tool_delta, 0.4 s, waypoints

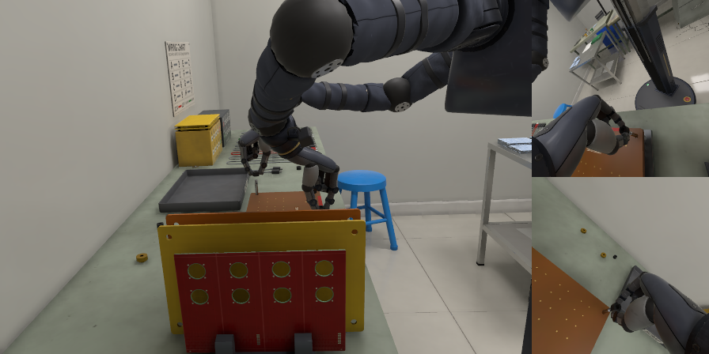R -44 316 1115, 1 100 0, -100 1 -4, 4, tips 15 33 124, 16 59 126, 7 45 62, -10 42 56, -22 42 51. L 97 317 828, 0 100 0, -89 0 -45, 4, tips 15 -34 124, 15 -60 126, 7 -45 63, -10 -43 56, -22 -42 51. Base. Camera 448, -1 29 96, 100 5 0

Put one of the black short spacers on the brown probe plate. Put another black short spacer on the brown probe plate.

R500500513499500500496t503518494i503483494m500500500r500500500l500500500 L498500512501499500496t502482494i503517493m500500500r500500500l500500500 B500500500
